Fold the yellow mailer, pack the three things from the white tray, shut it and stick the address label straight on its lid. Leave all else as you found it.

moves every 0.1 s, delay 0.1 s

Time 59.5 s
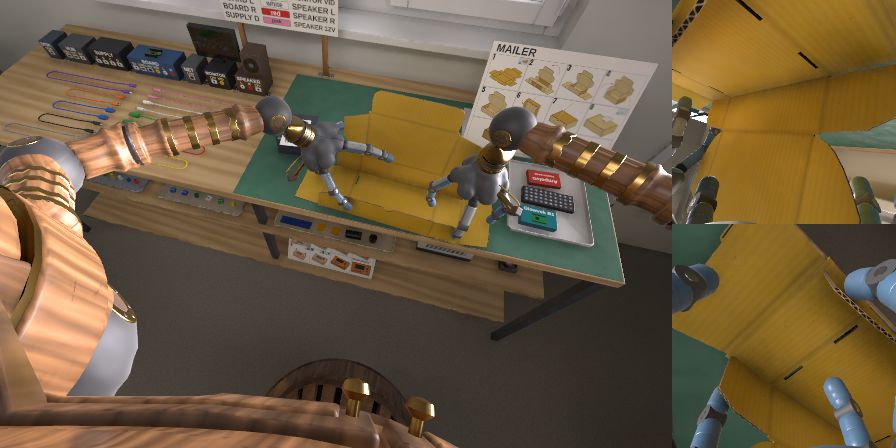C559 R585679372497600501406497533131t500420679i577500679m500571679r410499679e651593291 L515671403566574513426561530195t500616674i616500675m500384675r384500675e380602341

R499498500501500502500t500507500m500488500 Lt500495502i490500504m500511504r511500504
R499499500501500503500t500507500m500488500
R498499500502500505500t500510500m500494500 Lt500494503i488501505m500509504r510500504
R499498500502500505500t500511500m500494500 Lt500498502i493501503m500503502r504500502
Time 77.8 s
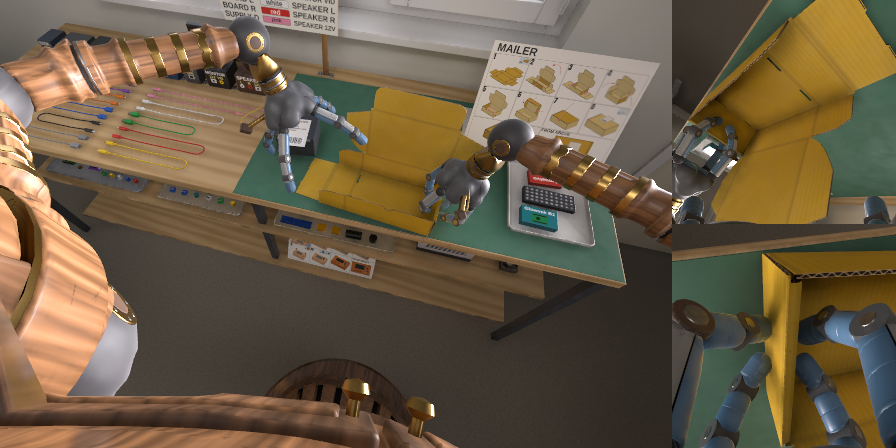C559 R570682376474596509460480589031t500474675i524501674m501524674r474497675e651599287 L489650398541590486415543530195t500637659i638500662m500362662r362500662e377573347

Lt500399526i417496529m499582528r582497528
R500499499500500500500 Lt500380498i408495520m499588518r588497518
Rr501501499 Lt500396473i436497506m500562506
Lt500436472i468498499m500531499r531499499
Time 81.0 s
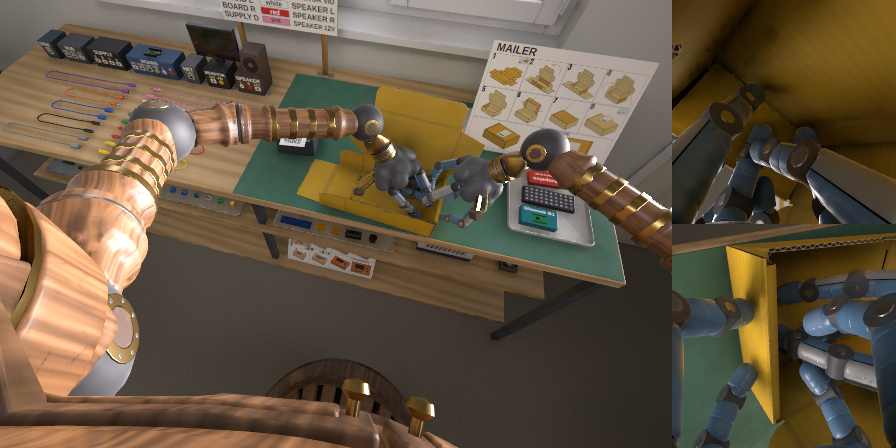C559 R569674377449584519470462587058t500455677i532500673m500532673r455496677e654609272 L558684382555581480424558529000t500473661i532495690m500471688r468497689e423602363

R488494502502499506500i511500504r500505500 L514501492m499495501
R487496502 L515501493t500497496m498493502
R487498502501500503500 L513501494t500499498m498492502
R488499501 L509501494m498490503
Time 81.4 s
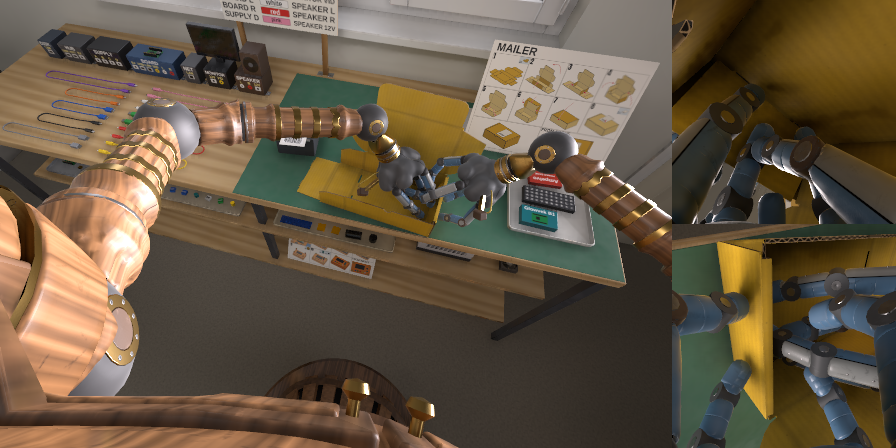C559 R568672378444580521472458586074t500448679i542500677m500542677r451490677e654611269 L560683382554581479424558529000t500475661i532495690m500473687r468497689e426601363

R489499501 L506502495t500499498m498488503
L506505495t500500499m498487503
L506509495t500499498m498486505
L506512495t500499498m498484505
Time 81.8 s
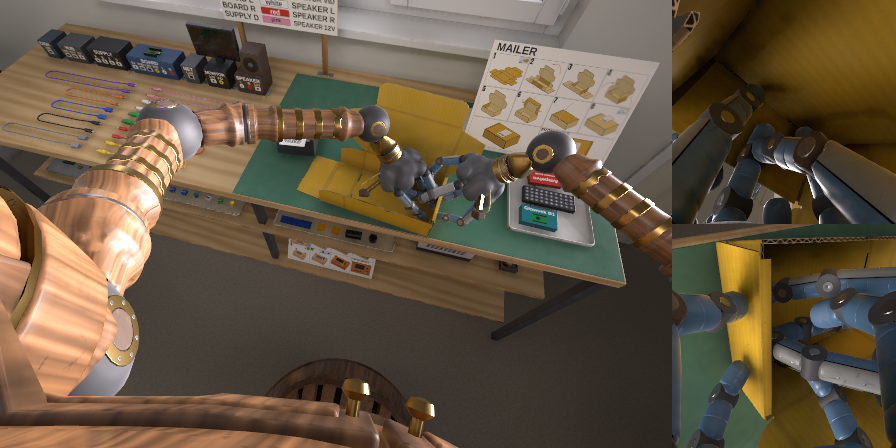C559 R568672378444580521472458586076t500447679i543500677m500543677r450490677e654611270 L561684381555581479424559529000t500476661i532495690m500474686r468497689e426602363

R490498500 L506512495t500499497m498486505
L506510494t500499498m497488504
Lt500498497m497488502r500503500
L506508494t500498498i500503500
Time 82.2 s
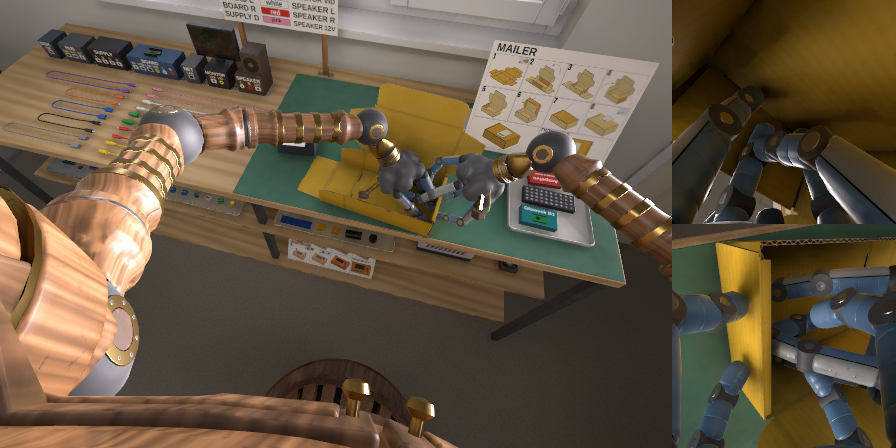C559 R568672378444580521472457586076t500447679i543500677m500543677r450490677e654611270 L561686382556580480425559529000t500478661i532492689m500474688r469493689e426604362

Lm498487502r500505501
R492499500 L507508494i501505500m498486503r500506501
R497499499 L511507493t500499498r498506501e516500503
R504499498501499503500 L518507492500499501500i501506500m497486503r497507501e521499504
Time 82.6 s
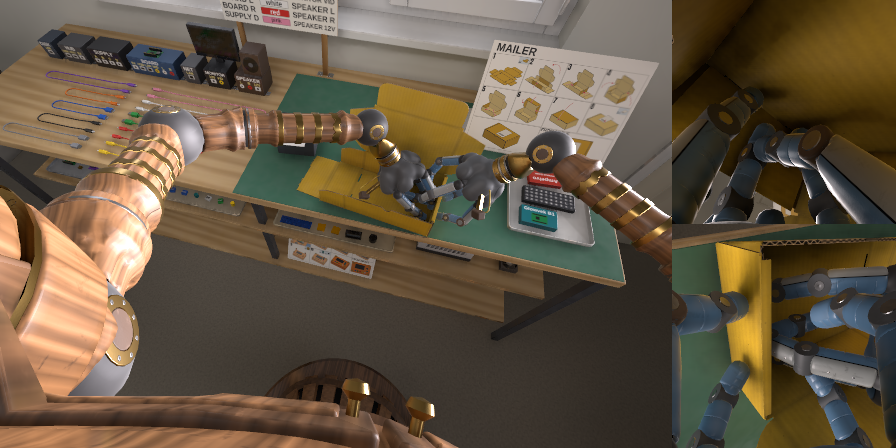C559 R568672378444580521472457586075t500448679i543500677m500543677r450490677e654611270 L562686382556581480425559529000t500478660i531492689m500475686r471493689e427604362

R515499497501498503500 L529507490500498501500m497486504r497507501
R524499496500497502500 L537507488500497502500i500506500m497487504r496508501
R529499495500497502500e504498492 L543507487500497502500t500499499i499506500
R531499494500496502500t500504499i501500500m500501500r505509500e505497491 L544507487500497501500i498506500m497488504r495508501
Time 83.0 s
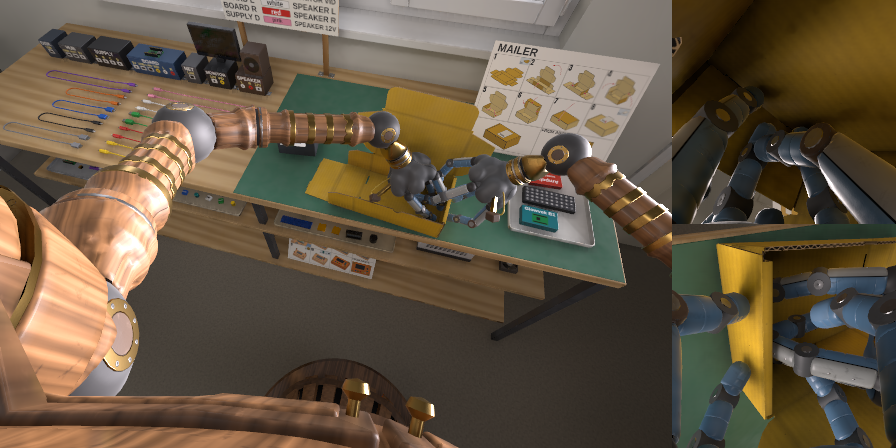C559 R576673377443580520470457585075t500449679i543500677m500543677r450491677e656611266 L570686380556581481424559527000t500479660i532493689m500476685r471494689e434604364

R529499494500496502500t500503499e504499492 L543507487500497501500i498506500m497489504r495508501
R525499496500497502500m500502500r504508500e502500494 L538507487500497501500t500498498m496490503r494509501
R517499497i501500500e501500498 L530507489499498501500i499506501m496490504r493508501
R508499498500498502500t500504499i499500500m501500500r506508499 L522507491499498501500t500498497i500506501r493508501
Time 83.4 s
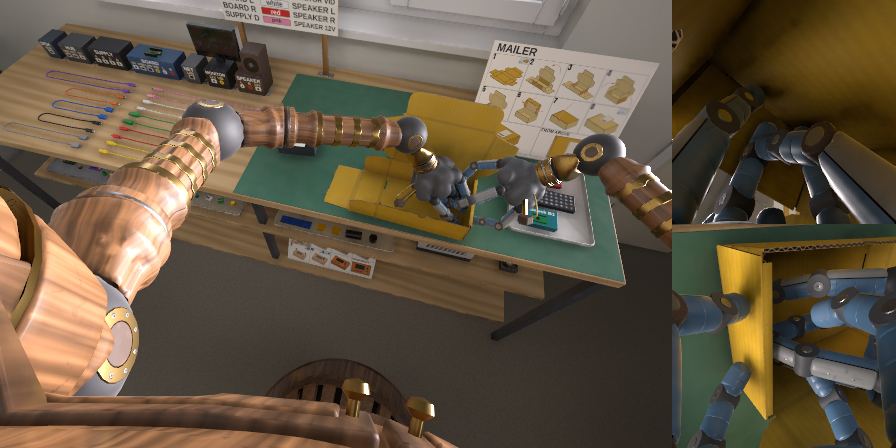C559 R590672375442579518466457584075t500449678i544500677m500543677r449492678e659609261 L583686378557581484423559524000t500480661i531494689m499477685r471495689e447603365

R501499499m500499500 L514507492r493509502
Li505506501r495509501
L507508494i503505501m497489504r493508502
Lt500496496m497488504r493509502
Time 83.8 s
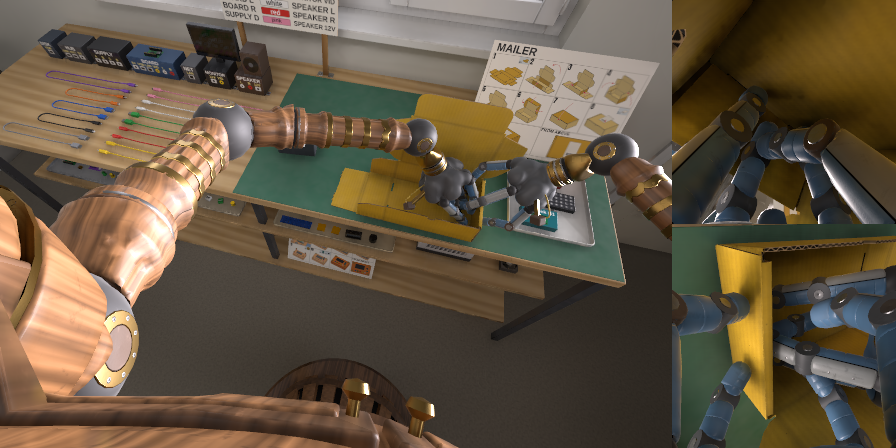C559 R595672374441579516465457583076t500448678i543500677m500544677r450492678e659609260 L589686377557581485422559522000t500481661i529495690m499478686r470496689e450603365

R494498500r506504499 L505508495i504505501
R499496498t500503499i503500500m500502500r504504499 L501508496t500496495r492509502
R504491497501500504500t500501500i506500501m500506501r501504500 L497508497i505505500m497487504
R507483497502500507500t500499501i509500502m500509502r498504501 L496508497m498487504e503501499
